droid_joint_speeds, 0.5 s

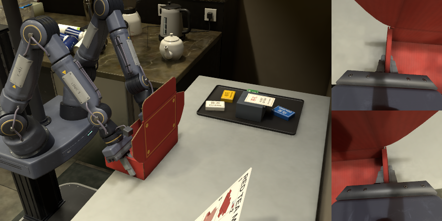R joints -50 43 -43 117 -12 5 31, 497 -125 24, 50 -3 -86, -7 -100 0, 9. L joints -25 35 -13 117 -72 16 75, 496 116 21, 47 -3 -88, -7 -100 0, 9. Torso joints 448. Base. Camera 998 -882 796, -38 77 -51, 91 42 -3

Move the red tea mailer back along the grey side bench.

[-0.12, -0.16, -0.07, -0.01, -0.02, 0.18, -0.02, 0.94, 0.07, -0.13, 0.15, 0.01, 0.21, 0.14, -0.23, 0.94, 0.002, 0.000, 0.000, 0.000]
